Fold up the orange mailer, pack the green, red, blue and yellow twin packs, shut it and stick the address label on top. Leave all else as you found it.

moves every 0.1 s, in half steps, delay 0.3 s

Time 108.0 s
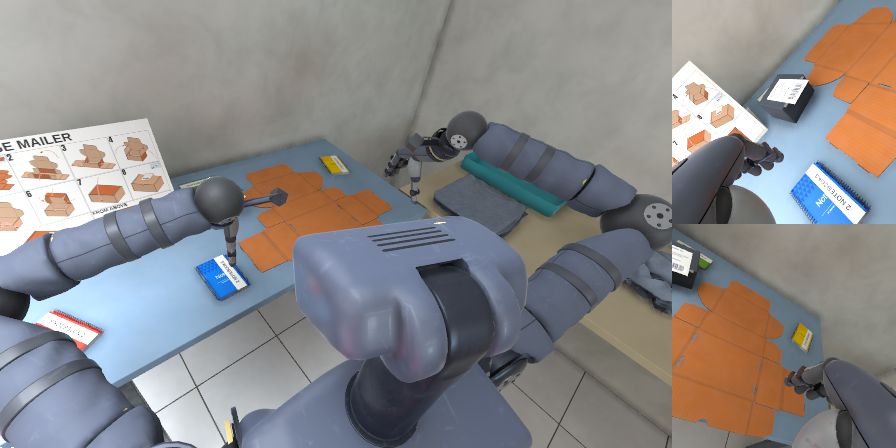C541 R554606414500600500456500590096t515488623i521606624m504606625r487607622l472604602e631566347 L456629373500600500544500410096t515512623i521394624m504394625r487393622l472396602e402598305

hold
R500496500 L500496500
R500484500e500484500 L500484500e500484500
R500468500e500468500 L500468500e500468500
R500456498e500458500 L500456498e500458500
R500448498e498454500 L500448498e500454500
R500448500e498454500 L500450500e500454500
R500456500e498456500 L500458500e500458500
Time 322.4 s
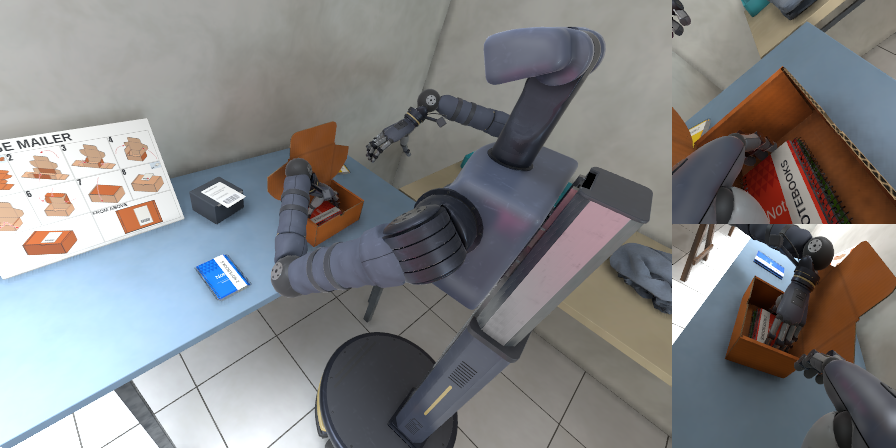C541 R564633497500600500411500454096t515468611i521625612m504626613r487626609l470622588e661592494 L510669455500600500430500429096t515529614i521380616m504380618r487380613l471387596e494643365

hold
hold
L502472499
L503440497
L505406495
L505388487500498498500t500503497i500497497m500497497r500497497l499496496
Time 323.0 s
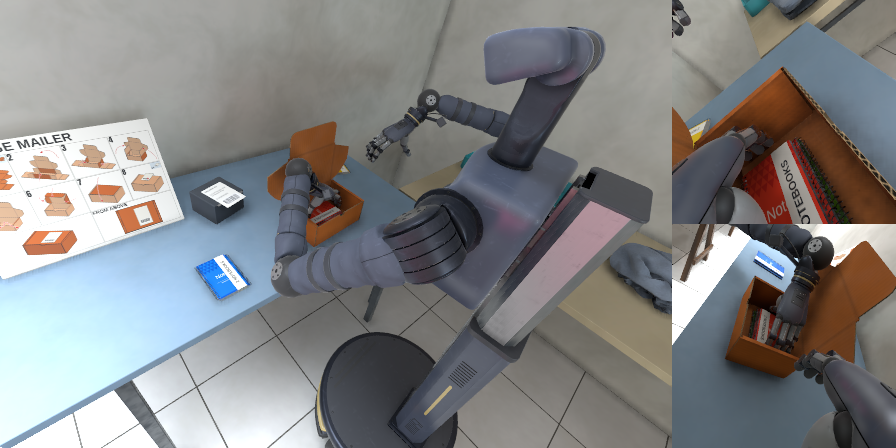C541 R564633497500600500411500454096t515468611i521625612m504626613r487626609l470622588e661592494 L510669455500600500430500429096t515532611i521375611m504374612r487374609l471380589e494643365

L501396463503484495500
L489418436508468494500t500502498i500498498
L475456408505456495500e488522411
L460490390503452497500e497530384
L451510388500450498500e502524369
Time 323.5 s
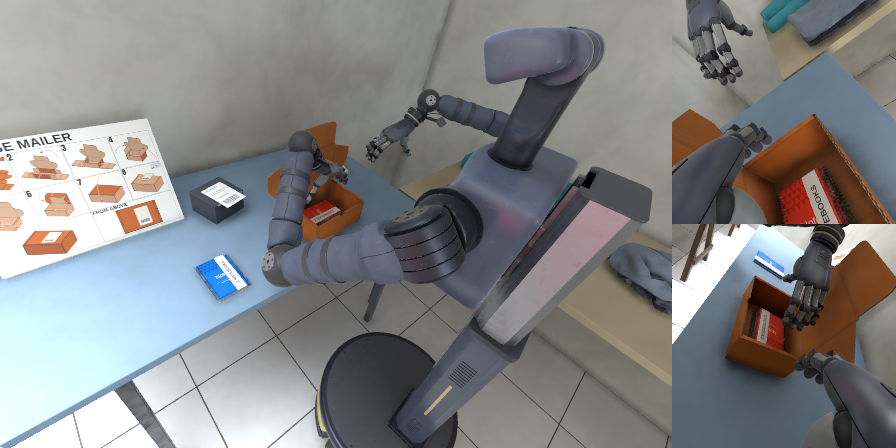C541 R564633497500600500411500454096t515468611i521625612m504626613r487626609l470622588e661592494 L510644450502600503436503423096t515534608i521372608m504372610r487372606l470377586e488637366

L443518392498450500500e507514368
L434524398496450501500e514504372
L427526402494450501500e519496377
L421524407494450499500e523488388
L416524414494448499500e526484401
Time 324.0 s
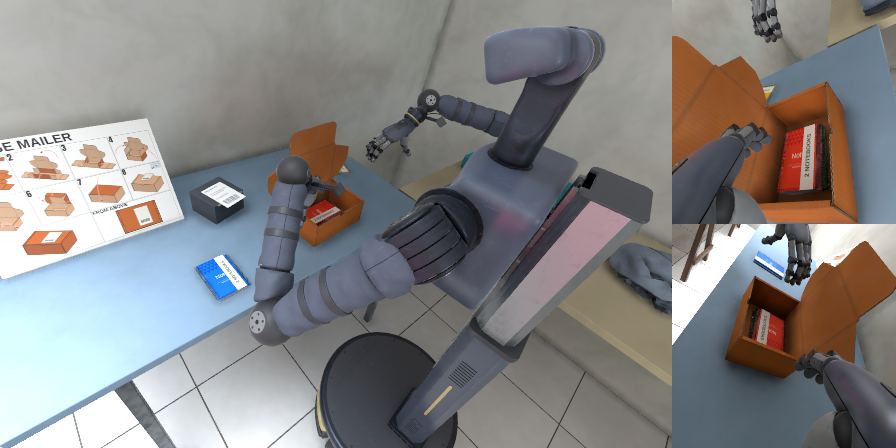C541 R564633497500600500411500454096t515468611i521625612m504626613r487626609l470622588e661592494 L498642421501600506477506403096t515535608i521372608m504371610r487371606l469376585e488643336

L408524421494448501500e526484418
L402522427494448501500e525486436
L398522435496446499500e521492456
L397524441496446499500e517496473
L408524455496450499500
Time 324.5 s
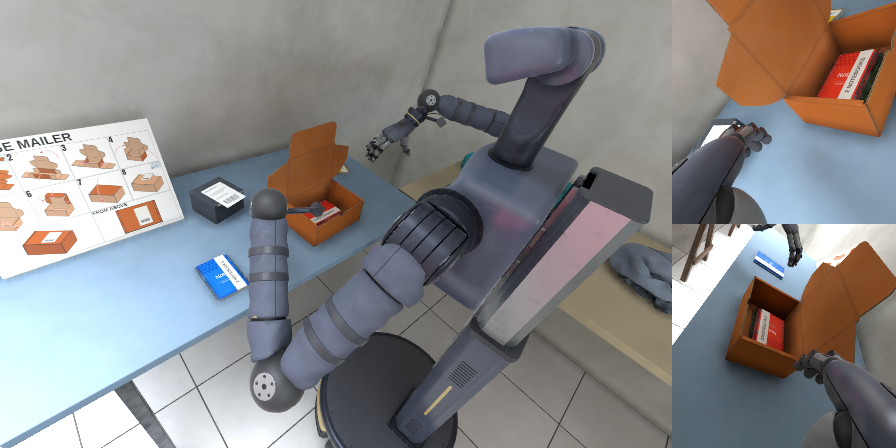C541 R564633497500600500411500454096t515468611i521625612m504626613r487626609l470622588e661592494 L475649397500600502525502403096t515535608i521372608m504371610r487371606l469376585e494640307

L425524470498458501500
L452528485500468502500
L475526492501478502500
L490516498501490502500
hold
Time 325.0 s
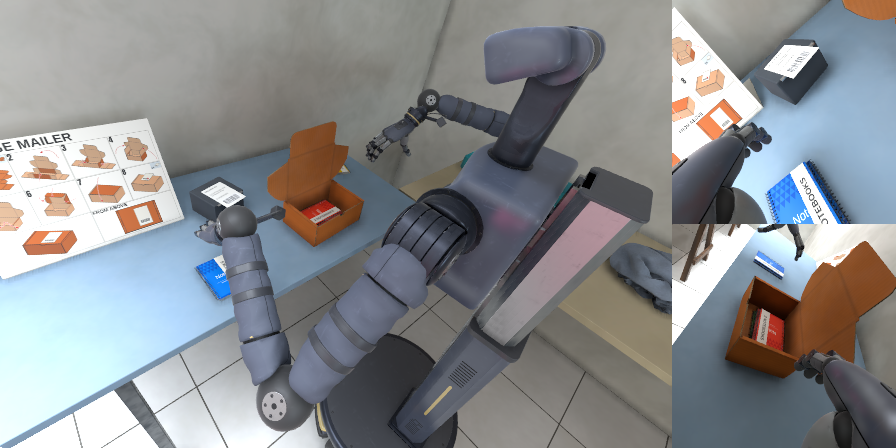C541 R564633497500600500411500454096t515468611i521625612m504626613r487626609l470622588e661592494 L451655384500600500565500424096t515535608i521372608m504371610r487371606l469376585e498639300

hold
hold
L499520504
L499538506500502500500
L497546503498504500500
L497544503
